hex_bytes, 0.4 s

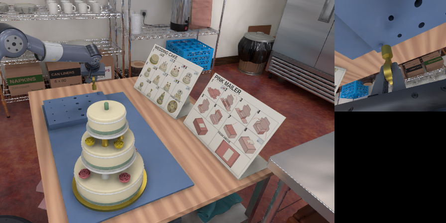R -335 582 1179, -17 81 56, -96 0 -29, 11. Base. Camera 1502, 5 53 84, 100 -9 0

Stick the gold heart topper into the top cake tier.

9847B74BD9F9805ACFFF2800800800
